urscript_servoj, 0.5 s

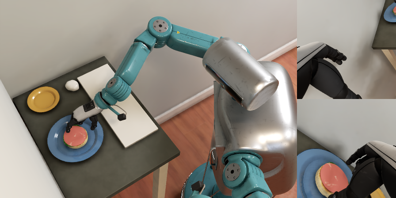R joints 119 13 -103 87 -127 50 -111, 662 48 65, 28 13 -95, 87 39 31, 51, tips 15 1 124, 15 92 125, 7 43 74. L joints 56 112 3 109 113 -89 18, 377 442 268, 0 0 -100, -100 0 0, 96, tips 15 12 123, 21 -106 124, 4 -106 125. Torso joints 171. Base. Camera 358 676 1156, 5 -58 -81, -100 -9 0
servoj([2.0716, 0.2342, -1.7894, 1.5138, -2.2113, 0.8760, -1.9317]) # right
rq_move(118) # right
set_thumb([0.015, 0.001, 0.124]) # right
set_index([0.015, 0.092, 0.125]) # right
set_middle([0.007, 0.043, 0.074]) # right
servoj([0.9793, 1.9556, 0.0462, 1.8986, 1.9724, -1.5574, 0.3220]) # left
rq_move(0) # left
set_thumb([0.015, 0.012, 0.123]) # left
set_index([0.021, -0.106, 0.124]) # left
set_middle([0.004, -0.106, 0.125]) # left
set_torso([0.171])
set_base([0.000, 0.000, 0.0000])

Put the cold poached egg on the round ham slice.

servoj([2.1307, 0.2590, -1.7812, 1.5030, -2.1247, 1.0278, -1.8903]) # right
rq_move(119) # right
set_index([0.015, 0.093, 0.125]) # right
set_middle([0.007, 0.044, 0.074]) # right
